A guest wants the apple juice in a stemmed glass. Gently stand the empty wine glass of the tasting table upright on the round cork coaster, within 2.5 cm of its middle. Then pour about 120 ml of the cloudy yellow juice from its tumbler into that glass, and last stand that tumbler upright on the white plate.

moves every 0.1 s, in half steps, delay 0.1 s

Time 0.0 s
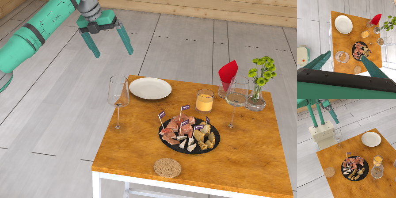C531 R476657577539589521589469466128e392641499

hold
R500502500496494498500
R499506497493484496500
R498510495485470494500
R498510495478456491500
R499510497472444488500
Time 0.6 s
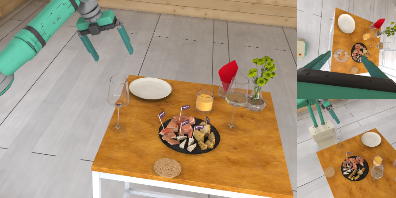C531 R476659576539590520592464484128e392643499

R500508496468438488500e511512501
R498508495468434488500e510508503
R498508495468432488500
R500508496466432487500
R499506497465432489500
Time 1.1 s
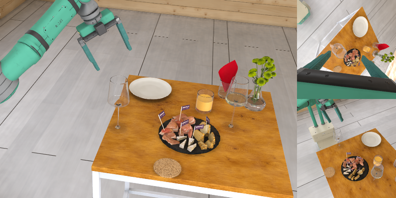C531 R476661575538591517577458549128e395647499

R499508497467432490500e509504505
R499508497467432490500e489480499
R499508497467432490500e488478498
R500506496467432490500e499494502
R500510496468432492500e510508503
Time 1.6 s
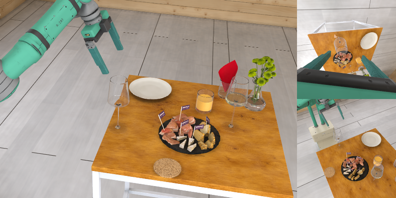C531 R476663574538592513525476594128e395646500

R499508497468432492500e507504504
R501508498468430492500e491482500
R501508498467430494500e491480500
R499508497467432494500e503498504
R501508498469432495500e510510503
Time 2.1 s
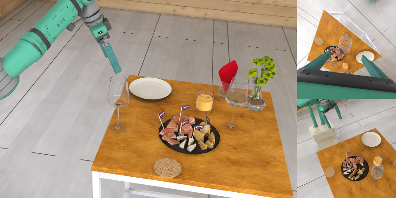C531 R476666573536593509461506592128e395645500

R501508498469430495500e510512503
R501508498469430495500e497492501
R501508498469430495500e487478500
R499506497471430496500e495488502
R501508498470430498500e507504504
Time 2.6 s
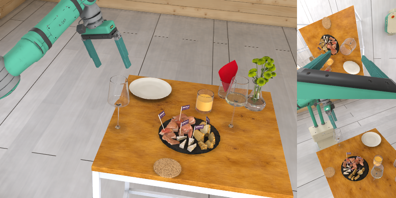C531 R476668573536593506418528550128e396644501

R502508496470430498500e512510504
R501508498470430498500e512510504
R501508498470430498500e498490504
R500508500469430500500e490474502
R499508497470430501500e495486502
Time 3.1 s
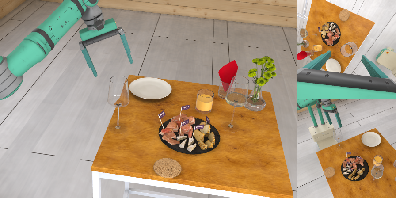C531 R476670572534594502410533473128e397645502

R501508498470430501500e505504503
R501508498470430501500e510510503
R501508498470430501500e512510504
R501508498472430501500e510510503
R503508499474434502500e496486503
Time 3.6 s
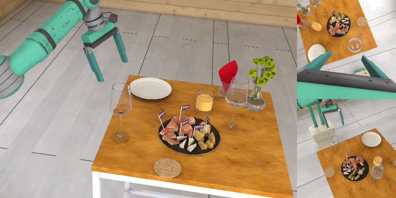C531 R476672572533594498448517417128e398644503

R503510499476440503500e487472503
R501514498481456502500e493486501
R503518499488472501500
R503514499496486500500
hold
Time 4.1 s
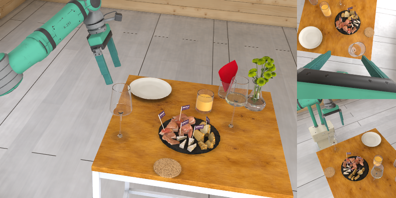C531 R476676571533594496487500401128e398643503

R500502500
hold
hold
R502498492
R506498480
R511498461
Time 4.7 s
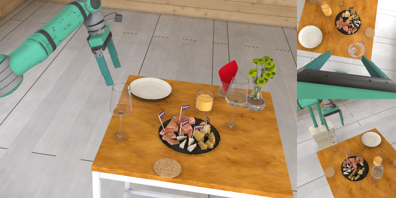C531 R477677571533594496487500401128e398644502

R515498440e478510482
R518520439e477520479
R520554456500500500487e488538480
R520580474e498550483
R517590489498500499484e502552488
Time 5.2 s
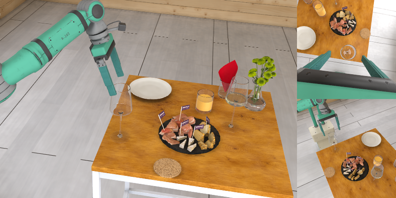C531 R481682558532595496487501401126e393649498

R514588498e505550491
R512578499e504546493
R510560498e503536495
R507542499e502524496
R504522500
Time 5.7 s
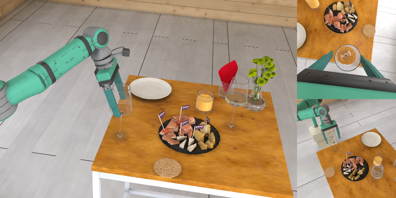C531 R484702557532595496487500401110e394662495

hold
hold
R500500500
hold
R500500500500500500494
hold
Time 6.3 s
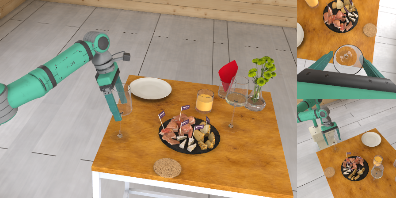C531 R485706556533594496487500401109e394664495

R500500500500500500494
hold
R500500500500500500495
hold
R500498500500500500494
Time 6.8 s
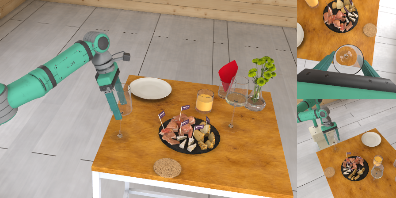C531 R485706556533594496487500401093e394664495

hold
R500500500500500500494
hold
R500500500500500500494
hold
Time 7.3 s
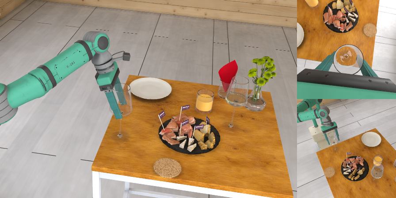C531 R485706556533594496487500401085e394664495

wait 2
R500492500
R500484500
R500472500
R502466501
R501468503
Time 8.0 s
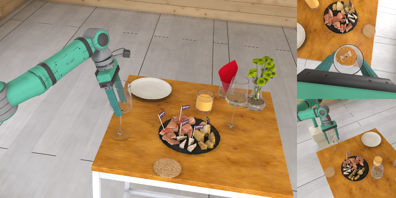C531 R485702556533594496487500401085e394662495

R500478500
R500488500
R500496500
hold
hold
R509500491
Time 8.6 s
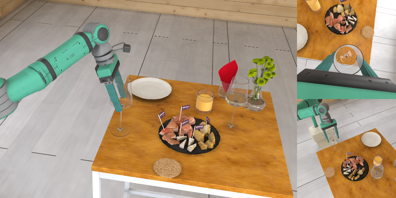C531 R485698557533594496487500401085e395659496

R522498480
R539498464500502500500e507498504
R552498452500504500500e510496507
R562500440500506500500e515500510
R571498433498506499500e519500512
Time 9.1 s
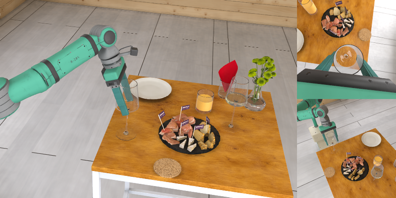C531 R492698549532595496486500401085e396659497

R574498430499506497500e523500516
R574498430499508497500e527498518
R575498428499508497500e531498523
R574498430498506499500e537496528
R573498432498506499500e540496532
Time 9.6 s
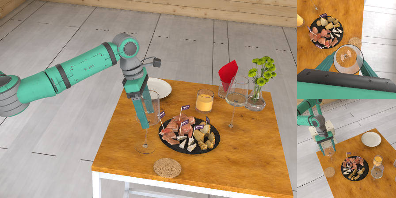C531 R512698531531595494480501402085e403659502

R571500436499506497500e541496534
R558508444
R544518458
R525524477
R511524492
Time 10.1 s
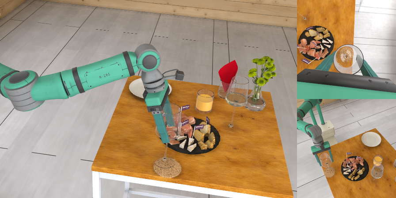C531 R528700515531595493477501403085e413660510

R504518497
R503512499
hold
R499502502
hold
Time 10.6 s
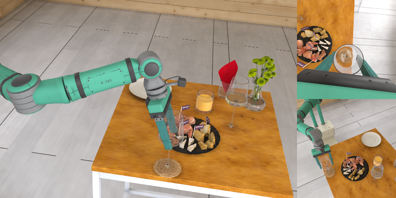C531 R530704514532595493476500403085e414662510

hold
R500502500500500500540
R500502500500500500540
R500502500500500500540
R500500500502500501514
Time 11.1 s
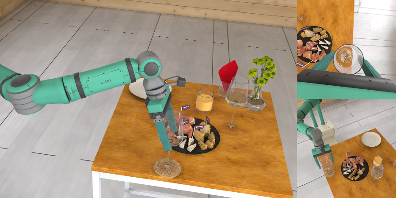C531 R529705514532594492476500403114e414663510

hold
hold
hold
hold
hold
R500484500
